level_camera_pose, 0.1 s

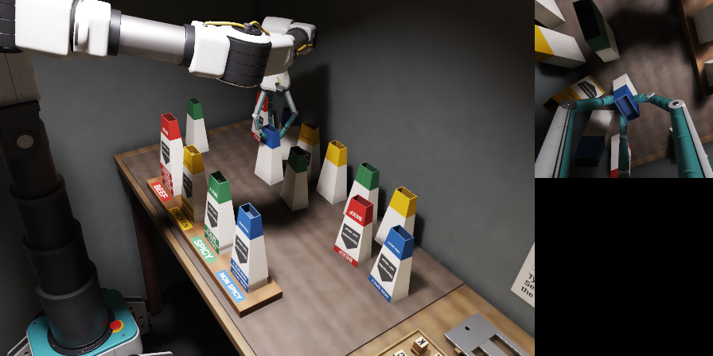R 36 660 1160, 0 100 0, -93 0 36, 35, tips 0 -24 199, 22 13 200, -20 10 199. Base. Camera 1616, 2 58 82, 100 -3 0
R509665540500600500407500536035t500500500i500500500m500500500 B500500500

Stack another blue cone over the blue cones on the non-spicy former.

R509663540500600500407500536019t500505499i492495498m506498498
